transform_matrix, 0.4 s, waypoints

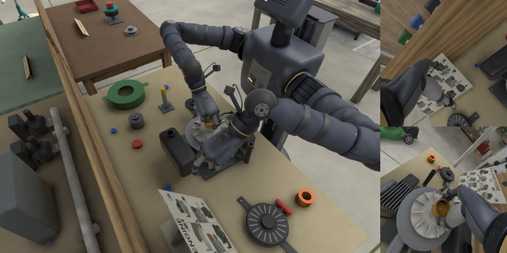R 394 67 953, 0 0 -100, -9 100 0, 45, tips 15 17 124, 24 77 126, 6 77 125, -9 41 57, -21 40 52. L 520 300 1073, 0 0 -100, -100 3 0, 96, tips 15 12 123, 23 -106 124, 6 -106 125, -10 -40 66, -21 -39 60. Base. Camera 713 588 1639, -26 -59 -76, -89 45 -4
right matrix: -0.996 -0.090 0.000 0.394 -0.090 0.996 0.000 0.067 0.000 0.000 -1.000 0.953; gripper: 0.045; thumb: 0.015 0.017 0.124; index: 0.024 0.077 0.126; middle: 0.006 0.077 0.125; ring: -0.009 0.041 0.057; little: -0.021 0.040 0.052
left matrix: -0.032 -0.999 0.003 0.520 -0.999 0.032 -0.001 0.300 0.001 -0.003 -1.000 1.073; gripper: 0.096; thumb: 0.015 0.012 0.123; index: 0.023 -0.106 0.124; middle: 0.006 -0.106 0.125; ring: -0.010 -0.040 0.066; little: -0.021 -0.039 0.060
base: 0.000 0.000 0.000

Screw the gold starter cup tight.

right matrix: -0.853 0.522 0.001 0.393 0.522 0.853 -0.002 0.068 -0.002 -0.001 -1.000 0.953; gripper: 0.030; thumb: 0.017 0.037 0.120; index: 0.023 0.066 0.124; middle: 0.006 0.067 0.122; ring: -0.011 0.042 0.057; little: -0.021 0.041 0.052
left matrix: -0.032 -0.999 0.003 0.521 -0.999 0.032 0.000 0.300 0.000 -0.003 -1.000 1.073; middle: 0.005 -0.106 0.125
